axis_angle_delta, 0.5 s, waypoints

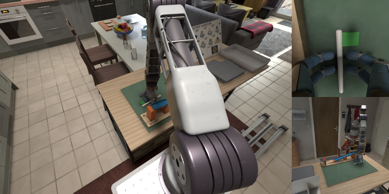R 645 -177 9, 0 1 -100, 100 8 1, 24, tips 18 -20 131, 18 20 130, -18 20 130, -18 -20 130. Base. Head -31 49. Camera 165 150 744, 56 -34 -76, -52 -85 0

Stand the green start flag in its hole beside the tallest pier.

position: 0.0 0.0 0.0; rotation: 0.98 -0.10 0.17 0.1; gripper: 1.3; thumb: 0.0 0.5 0.0; index: 0.0 -0.5 0.0; middle: 0.0 -0.5 0.0; ring: 0.0 0.5 0.0
base: 0.0 0.0 0.0
head: 0.2 0.0
